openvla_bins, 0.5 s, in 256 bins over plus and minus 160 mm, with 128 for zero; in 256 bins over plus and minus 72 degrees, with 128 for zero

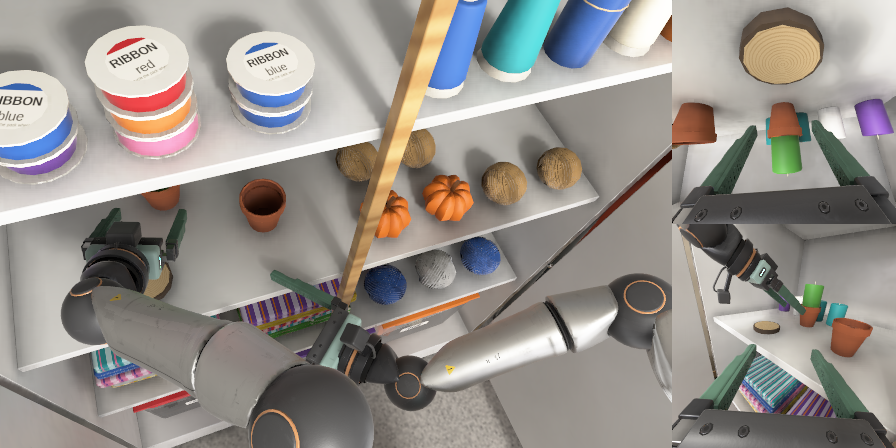R -104 112 718, -87 -40 29, 49 -73 47, 80. L -267 -10 731, -10 -44 89, -99 -1 -12, 80. Camera 1578, 11 -50 -86

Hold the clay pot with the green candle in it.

128 128 128 128 128 128 255 126 89 161 129 127 127 255
